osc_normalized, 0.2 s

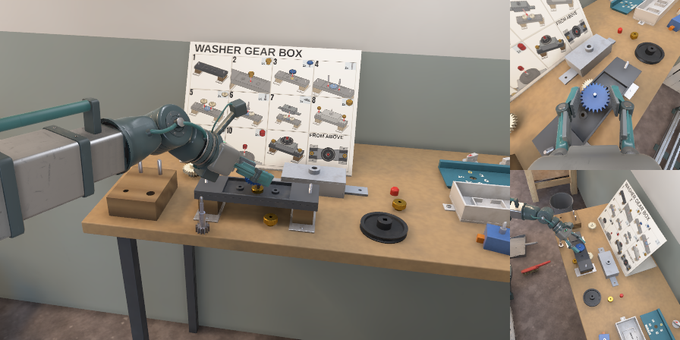R 703 -387 93, 56 -60 -57, -73 -68 0, 50. Camera -53 -495 507, 87 13 -47, 16 -99 2

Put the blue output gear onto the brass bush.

[0.000, 0.000, -0.023, 0.000, 0.000, 0.000, 0.16]
